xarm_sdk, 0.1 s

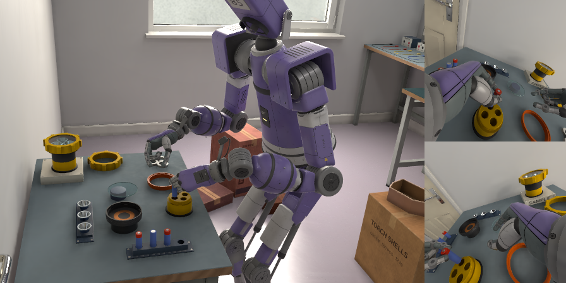R 421 -43 109, 30 76 -57, 93 -37 0, 15, tips 15 25 124, 16 68 125, 6 43 74, -10 40 66. L 410 98 114, 20 -79 -58, -97 -24 0, 4, tips 15 -33 125, 16 -60 125, 6 -45 63, -10 -43 56. Base. Camera 880 1245 794, -42 -82 -40, -90 43 6
right.set_servo_cartesian([421.3, -43.1, 109.3, -179.9, -55.0, 68.5])
right.set_gripper_position(135)
right.move_thumb(15.5, 25.4, 124.3)
right.move_index(15.6, 67.9, 125.4)
right.move_middle(6.3, 43.4, 74.1)
right.move_ring(-9.8, 40.2, 66.1)
left.set_servo_cartesian([409.6, 98.5, 114.0, 179.7, -54.2, -75.6])
left.set_gripper_position(39)
left.move_thumb(15.2, -33.4, 124.5)
left.move_index(16.2, -60.4, 125.5)
left.move_middle(6.4, -45.0, 63.1)
left.move_ring(-10.2, -43.0, 55.7)
base.move(0.0, 0.0, 0.0)

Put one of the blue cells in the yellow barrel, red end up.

right.set_servo_cartesian([421.4, -42.9, 109.3, -180.0, -54.8, 68.7])
right.set_gripper_position(134)
right.move_thumb(15.4, 25.7, 124.3)
right.move_index(15.5, 68.2, 125.4)
right.move_middle(6.2, 43.4, 74.1)
right.move_ring(-9.8, 40.2, 65.4)
left.set_servo_cartesian([408.2, 96.9, 113.0, 179.6, -54.3, -75.9])
left.set_gripper_position(0)
left.move_thumb(16.3, -45.8, 120.7)
left.move_index(17.8, -48.6, 121.5)
left.move_middle(6.4, -45.1, 63.1)
left.move_ring(-10.1, -42.2, 56.2)
